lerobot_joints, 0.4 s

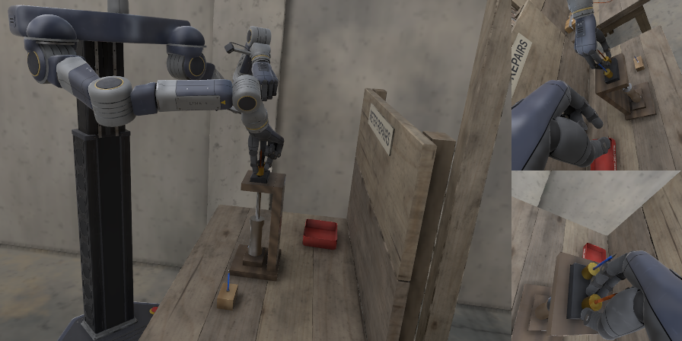R joints -8 80 -73 44 102 -74 -59, 510 160 307, 0 0 -100, -27 96 0, 17, tips 17 30 124, 24 60 124, 6 63 125, -10 41 57, -22 41 52. L joints 95 67 -44 122 100 -103 -8, 312 328 433, 0 0 -100, -86 51 0, 5, tips 15 -32 124, 16 -60 125, 6 -44 74, -10 -40 66, -21 -39 60. Torso joints 661. Base. Camera 1285 -613 642, -68 67 -30, 68 73 6
{"right_j1.pos": -8.0, "right_j2.pos": 80.3, "right_j3.pos": -72.8, "right_j4.pos": 44.2, "right_j5.pos": 101.8, "right_j6.pos": -74.1, "right_j7.pos": -58.9, "right_grip.pos": 18, "right_thumb_x.pos": 17.2, "right_thumb_y.pos": 30.1, "right_thumb_z.pos": 124.2, "right_index_x.pos": 23.9, "right_index_y.pos": 60.4, "right_index_z.pos": 124.4, "right_middle_x.pos": 5.8, "right_middle_y.pos": 63.5, "right_middle_z.pos": 124.6, "right_ring_x.pos": -9.7, "right_ring_y.pos": 41.3, "right_ring_z.pos": 57.3, "right_little_x.pos": -22.0, "right_little_y.pos": 41.1, "right_little_z.pos": 52.1, "left_j1.pos": 94.9, "left_j2.pos": 67.4, "left_j3.pos": -44.1, "left_j4.pos": 122.4, "left_j5.pos": 99.9, "left_j6.pos": -103.4, "left_j7.pos": -7.6, "left_grip.pos": 5, "left_thumb_x.pos": 14.6, "left_thumb_y.pos": -32.1, "left_thumb_z.pos": 124.5, "left_index_x.pos": 15.6, "left_index_y.pos": -60.5, "left_index_z.pos": 124.9, "left_middle_x.pos": 6.2, "left_middle_y.pos": -43.8, "left_middle_z.pos": 74.4, "left_ring_x.pos": -9.9, "left_ring_y.pos": -40.1, "left_ring_z.pos": 66.0, "left_little_x.pos": -21.3, "left_little_y.pos": -38.9, "left_little_z.pos": 59.8, "t1.pos": 661.1, "forward.pos": 0.0, "left.pos": 0.0, "turn_left.pos": 0.0}

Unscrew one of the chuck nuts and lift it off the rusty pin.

{"right_j1.pos": 0.5, "right_j2.pos": 81.4, "right_j3.pos": -82.4, "right_j4.pos": 66.3, "right_j5.pos": 83.8, "right_j6.pos": -56.6, "right_j7.pos": -7.6, "right_grip.pos": 18, "right_thumb_x.pos": 16.7, "right_thumb_y.pos": 30.7, "right_thumb_z.pos": 123.8, "right_index_x.pos": 23.7, "right_index_y.pos": 61.0, "right_index_z.pos": 124.3, "right_middle_x.pos": 5.9, "right_middle_y.pos": 64.8, "right_middle_z.pos": 124.7, "right_ring_x.pos": -9.8, "right_ring_y.pos": 41.2, "right_ring_z.pos": 57.6, "right_little_x.pos": -21.3, "right_little_y.pos": 40.9, "right_little_z.pos": 52.0, "left_j1.pos": 95.0, "left_j2.pos": 67.2, "left_j3.pos": -44.2, "left_j4.pos": 122.4, "left_j5.pos": 99.9, "left_j6.pos": -103.4, "left_j7.pos": -7.8, "left_grip.pos": 6, "left_thumb_x.pos": 14.7, "left_thumb_y.pos": -32.2, "left_thumb_z.pos": 124.5, "left_index_x.pos": 15.2, "left_index_y.pos": -61.1, "left_index_z.pos": 125.0, "left_middle_x.pos": 6.1, "left_middle_y.pos": -43.7, "left_middle_z.pos": 74.4, "left_ring_x.pos": -9.9, "left_ring_y.pos": -40.1, "left_ring_z.pos": 66.0, "left_little_x.pos": -21.0, "left_little_y.pos": -38.9, "left_little_z.pos": 59.9, "t1.pos": 661.6, "forward.pos": 0.0, "left.pos": 0.0, "turn_left.pos": 0.0}
